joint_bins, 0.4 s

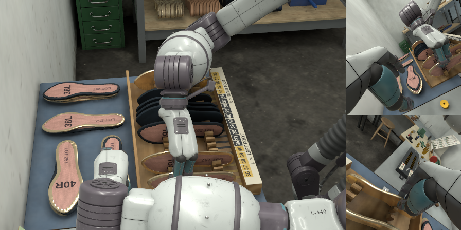R joints 72 10 -61 101 58 -76 -23, 591 238 78, 13 0 -99, -5 100 0, 5, tips 22 44 153, 29 69 154, 6 69 154. L joints 81 56 -52 74 126 -83 -80, 739 352 170, 0 -34 -94, 0 94 -34, 74, tips 21 -11 153, 30 -105 155, 6 -105 155. Torso joints 477. Base. Camera 712 1062 993, -10 -75 -66, -99 12 1

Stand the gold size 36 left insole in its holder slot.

128 128 128 128 128 128 128 22 128 125 128 128 132 128 128 131 128 129 124 127 133 123 132 136 158 128 128 128 128 128 128 128 128 128 128 128 128 128
